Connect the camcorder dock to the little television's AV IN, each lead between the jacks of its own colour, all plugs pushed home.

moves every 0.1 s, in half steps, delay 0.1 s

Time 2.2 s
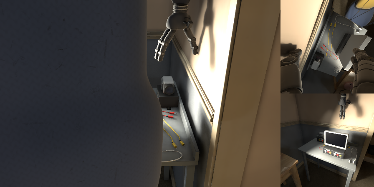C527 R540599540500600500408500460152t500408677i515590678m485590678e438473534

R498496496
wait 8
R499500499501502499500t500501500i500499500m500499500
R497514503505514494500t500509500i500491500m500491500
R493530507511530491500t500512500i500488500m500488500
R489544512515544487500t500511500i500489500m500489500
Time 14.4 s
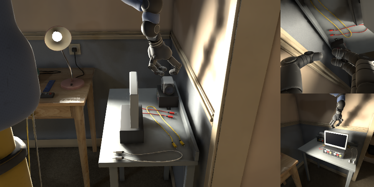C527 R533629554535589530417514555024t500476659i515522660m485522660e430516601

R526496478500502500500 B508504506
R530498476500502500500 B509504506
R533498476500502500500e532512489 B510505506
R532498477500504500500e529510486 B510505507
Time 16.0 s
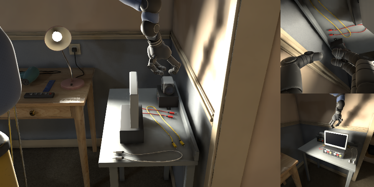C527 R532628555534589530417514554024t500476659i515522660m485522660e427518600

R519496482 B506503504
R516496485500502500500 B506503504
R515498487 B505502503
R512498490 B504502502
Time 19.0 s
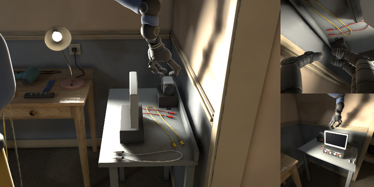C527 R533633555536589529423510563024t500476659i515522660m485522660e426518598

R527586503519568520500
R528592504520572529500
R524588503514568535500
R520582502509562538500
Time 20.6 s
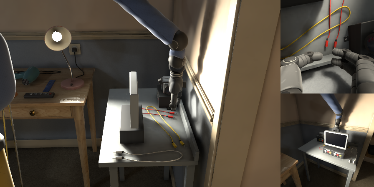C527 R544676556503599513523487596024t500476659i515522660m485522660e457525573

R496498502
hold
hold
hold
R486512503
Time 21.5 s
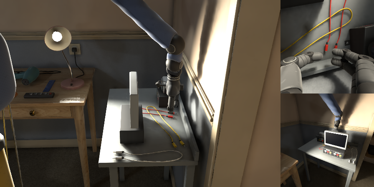C527 R540682558503599513522487597024t500476659i515522660m485522660e457526572

R473536508
R482532505
R490526502
R497520500
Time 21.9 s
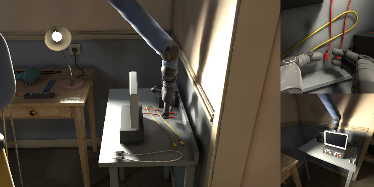C527 R536691560503599513522487597024t500476659i515522660m485522660e457528572

R499516499
R497510500
R497504500
hold
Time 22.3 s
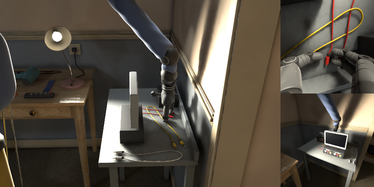C527 R535695560503599513522487597024t500476659i515522660m485522660e458530570

hold
hold
Rt500506500i500495500m500495500
hold
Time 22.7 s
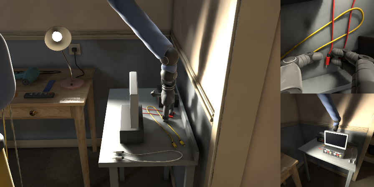C527 R535695560503599512522488597023t500476658i515522660m485522660e458530570

Ri500495500m500495500
Rt500504500i500495500m500495500
Ri500495500m500495500
Rt500503500i500495500m500495500
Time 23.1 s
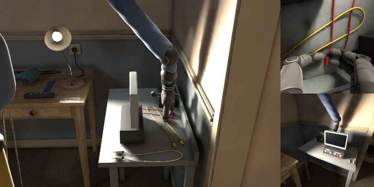C527 R535695559503599512522488597012t500481659i515516660m485516660e458530570

Rt500504500i500495500m500495500
Rt500504500i500495500m500495500
Rt500504500i500495500m500495500
Rt500499500i500495500m500500499
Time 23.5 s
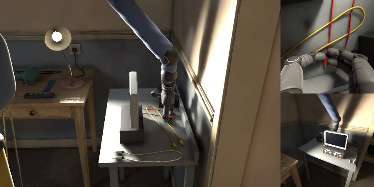C527 R535695560503599512522488597005t500484659i515511661m485511661e458530570

Ri500494499m500501499
Ri500494499
Rt500503499i500498498m500498499
Rt500504499m500496499
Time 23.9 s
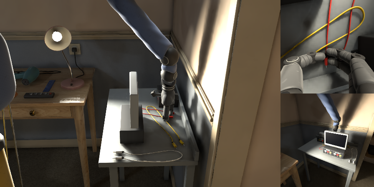C527 R535695560503599512522487597003t500483658i515506660m485512660e458530570

R497494500
R497486500t500504499i500498499
R497478500t500505498m500496498
R497470500i500496499m500495498
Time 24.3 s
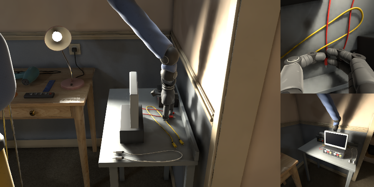C527 R535694560503599513522487597002t500484659i515507660m485511660e458530570

R497464500t500505498i500496498
R497462497
R499468499t500506497m500495498
R497482500
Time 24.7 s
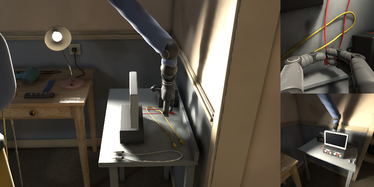C527 R535687560503599513522487597002t500484659i515506660m485511660e455527573

Ri500496498
hold
hold
hold
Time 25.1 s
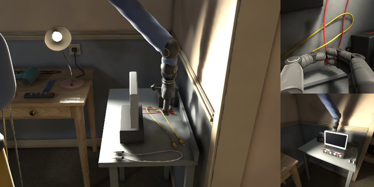C527 R535686560503599513522487597001t500485659i515506660m485511661e455526574

hold
hold
hold
R499474499
R497450500
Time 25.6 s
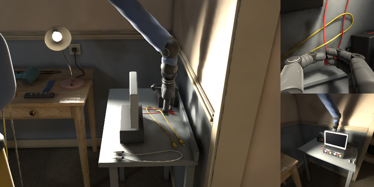C527 R535686560503599513522487597001t500485659i515506660m485511661e455526574

R482434513497500500500
R460436531493500499500t500507496i500496497m500493497
R437446551490500493500t500508496i500495497
R419462567490498491500t500509495i500494496m500492496
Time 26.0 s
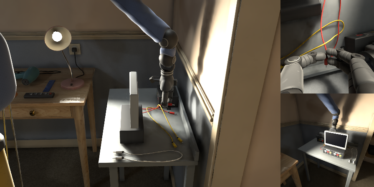C527 R532675563504599511522489597001t500485659i515505660m485511660e446522583

R410474577491496486500t500510495m500491496e386476580
R410484577495494485500t500511494i500493496m500490495e386476574
R413496580501490482500t500510495i500494497m500491496e392480561
R416504577506488479500t500509495e400480550
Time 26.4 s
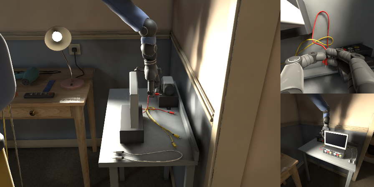C527 R515669578513599506519492598000t500486659i515505659m485511661e422515600

R406512563510488477500t500508495i500495497m500492496
R394516541517488475500t500507496i500496498m500492497
R387518508520488478500t500508495i500495497m500492496
R387518478522488482500t500509495i500494497m500491496
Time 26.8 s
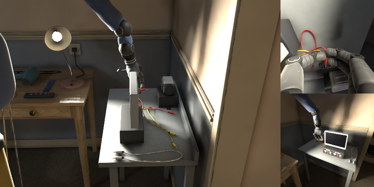C527 R496671592528595515508482598000t500486659i515504660m485511661e401510610

R393518454522490488500t500506496i500496498m500493497e501506501
R402518435522492493500e532516492
R413518420520492502500t500508495i500496497m500492496e561524478
R424518414519492509500t500509495i500495497m500491496
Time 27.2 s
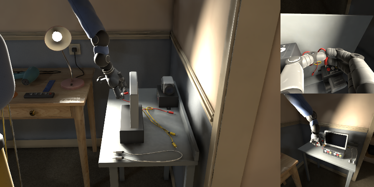C527 R474675585535588532498466594000t500485660i515504660m485510661e398510611

R443518417515492514500t500510494i500494496m500490495
R457516420513494518500t500511494i500493496
R469516425511494521500t500512492m500489494
R483516430512492522500i500493495
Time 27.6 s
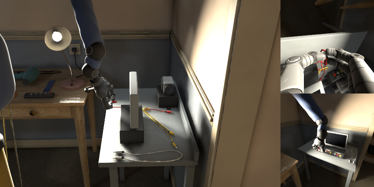C527 R460679569527586543497456590000t500485660i515504660m485510661e419517602

R492516435511492524500
R499514439511492524500t500512493
R500514443509492522500
R504514452508494521500e575532425
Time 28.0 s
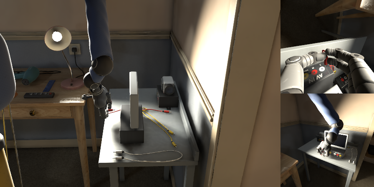C527 R457683555513586549500450587000t500485660i515503659m485510661e445524584

R503510464506494517500e546528450
R498506482503496511500e520520475
hold
hold
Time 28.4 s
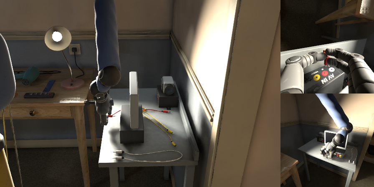C527 R457686548502585553503447585000t500486660i515503659m485510661e456530572

hold
R508498497501498499500
R517500496501496496500
R522500496500494494500
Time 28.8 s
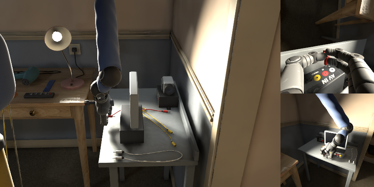C527 R457686548502585553503447585000t500486660i515503659m485510661e457530572

R520500496500494494500
R518500498501496496500
R514498499
R510498501
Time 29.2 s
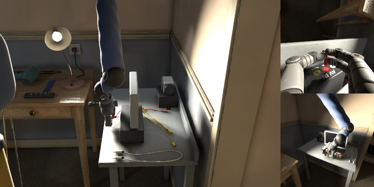C527 R462687547502585553498447585000t500486660i515503659m485510661e458530570

R506498500
R506496500
R504496498
hold
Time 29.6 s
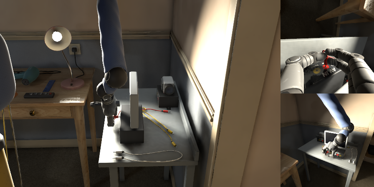C527 R464687547503584553497447584000t500486660i515503659m485510661e458530570

R501498499
hold
hold
hold
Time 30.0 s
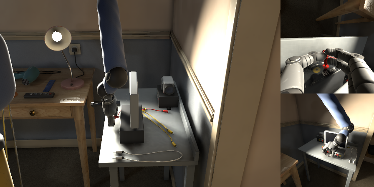C527 R465687547503584553497447584000t500486660i515503659m485510661e458530570

hold
hold
R506496500500502500500
R511496500
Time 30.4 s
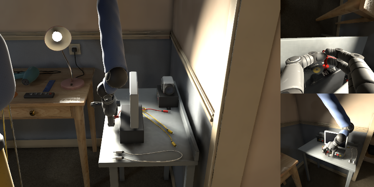C527 R465687547503584553497447585000t500486660i515503659m485510661e458530570

R514498499508502500500
R513498498513500501500
R514498497503500500500
R513498498490500499500
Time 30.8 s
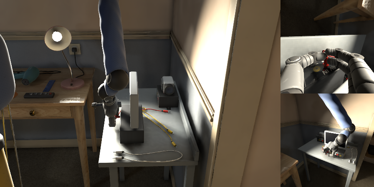C527 R466687547503582557499443582000t500486660i515503659m485510661e461532566

R508498500483500498500
R507496501483500498500
R508496500496500499500
R510496498510500501500e516518480
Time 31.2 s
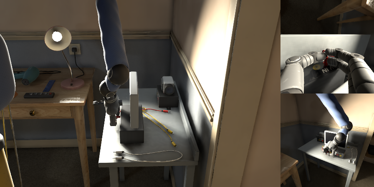C527 R467687547503587550498451587000t500486660i515503659m485510661e455528574

R511496494516500501500
R511498494514500499500
R510498495504500498500
R510496498494500497500
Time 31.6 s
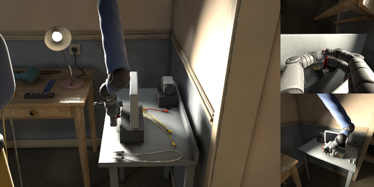C527 R468687548503583556499444583000t500486660i515503659m485510661e459532568

R508496500493500499500
hold
hold
hold
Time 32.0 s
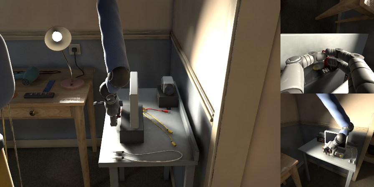C527 R468687548503584553499447584000t500486660i515503659m485510661e457531571

R504496496
R501496496
R498496496
hold
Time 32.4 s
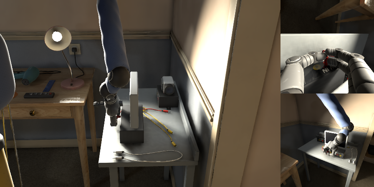C527 R468687548504584554499447584000t500486660i515503659m485510661e457531571

R498496496
Ri500493496
Rt500507494i500499498m500494496
Rt500498497i500510500m500504498
R500496497t500491500i500517501m500511499
Rt500490501i500518501m500512500
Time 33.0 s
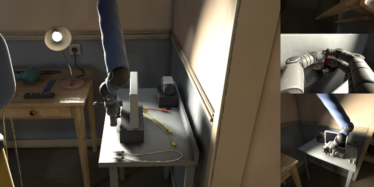C527 R468687548503584553498447585001t500485659i515506659m485511660e457531571

Rt500492500i500512500
Rt500497499i500505500m500504500
Ri500501500
hold
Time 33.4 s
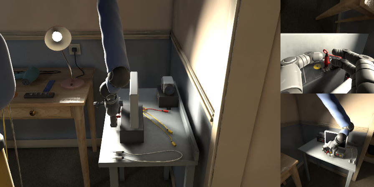C527 R468687547503584553499447585024t500476659i515522660m485522660e457531571

hold
hold
R492480488t500499500i500501500m500501500
R488460481499500499500
R487446502497502489500
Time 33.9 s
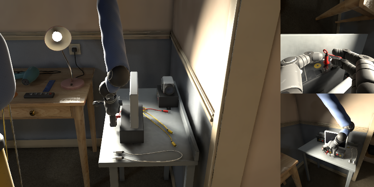C527 R467684546504585553499447585024t500476658i515523660m485523660e457531571

R492444536493506478500i500501500m500501500
R496454564489508474500
R500464576488510472500
R506470582489510474500e370430595
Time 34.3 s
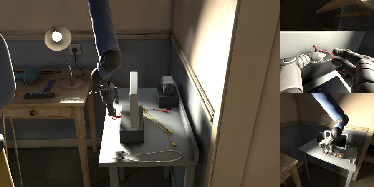C527 R467675554518586548495452588026t500475658i515524660m485524660e443522586

R514474589490508475500
R521478595488506478500
R534484599484506482500
R545488601481506488500
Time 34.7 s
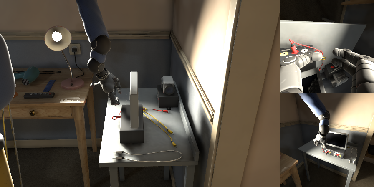C527 R471671573533585541492460591026t500475658i515524660m485524660e419509602

R562494595477502495500
R581498583473500503500
R600502554472498510500
R607504525471494517500
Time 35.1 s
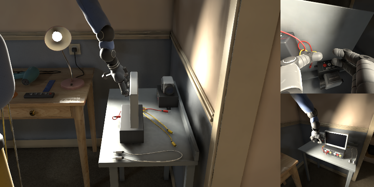C527 R485671591534591526492475597026t500475658i515524660m485524660e405501608

R604504490474492522500
R592504468477492525500
R577504454483494525500
R564506451487494523500
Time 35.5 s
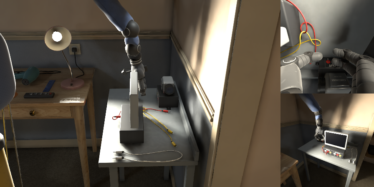C527 R503672590520597511490491599026t500475658i515524660m485524660e415507604

R552508453490496520500
R542508457492496517500
R533506467493496513500
R526502475495498512500
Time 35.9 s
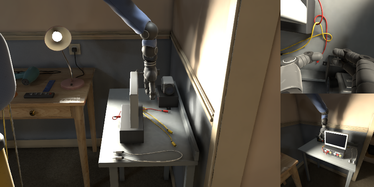C527 R515675580504600502487499599026t500475658i515524660m485524660e430514596

R512500487
hold
hold
R497500500
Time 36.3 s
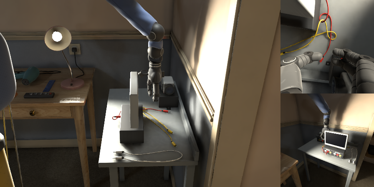C527 R518675577499600500487500599026t500475658i515524660m485524660e435517592

R494516503
R492534503
R490544505499502499500
R492544506
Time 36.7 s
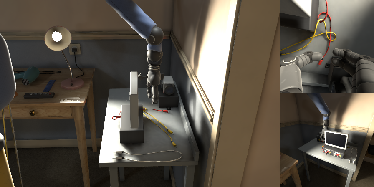C527 R517681578499600500487500599026t500475658i515524660m485524660e437518591

R492542506501502499500
R490542505501502499500
R494536500
R496528502
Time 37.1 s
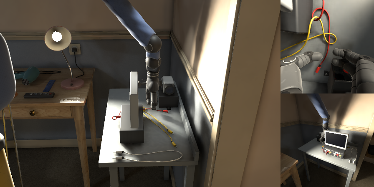C527 R516690579500600500488500599026t500475658i515524660m485524660e441521587

R497522497
R499516499
R499510499
R499504499
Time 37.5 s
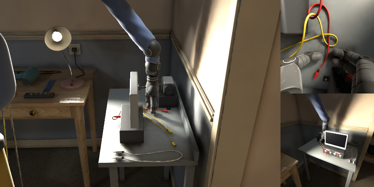C527 R516696579500600500488500599026t500475658i515524660m485524660e444523585

hold
hold
R499502499
Rt500504501i500496501m500496501
Rt500505501
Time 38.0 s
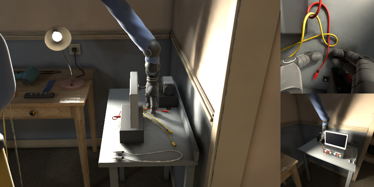C527 R516696579500600500488500599026t500475658i515524659m485524659e444524585

Ri500496501m500496501
Rt500503500i500495500m500495500
Rt500503500i500495500m500495500
Ri500495500m500495500
